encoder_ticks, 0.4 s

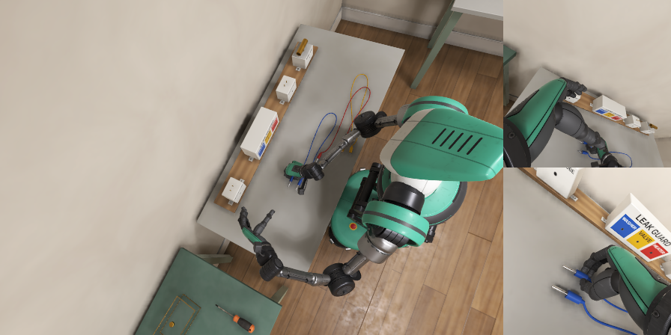R joints 48 3 -69 91 5 -88 72, 469 115 13, 1 5 -100, 100 -3 1, 8, tips 16 39 122, 23 64 125, 6 61 124, -10 40 63, -21 39 57. L joints 22 49 31 107 89 -86 61, 478 362 360, 21 -91 -36, -92 -31 25, 96, tips 15 12 123, 21 -106 124, 4 -106 125, -13 -107 122, -28 -104 102. Torso joints 252. Base. Camera 239 411 1402, 30 -17 -94, -87 -44 -20
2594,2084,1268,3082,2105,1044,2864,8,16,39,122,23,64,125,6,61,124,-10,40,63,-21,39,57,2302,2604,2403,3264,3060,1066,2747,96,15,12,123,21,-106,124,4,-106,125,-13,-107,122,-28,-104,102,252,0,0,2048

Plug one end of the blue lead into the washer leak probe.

2591,2084,1266,3079,2108,1045,2864,0,17,46,119,22,56,123,6,57,122,-10,40,58,-21,39,53,2303,2605,2402,3263,3061,1066,2747,96,15,12,123,21,-106,124,4,-106,125,-13,-107,122,-28,-104,102,252,0,0,2048
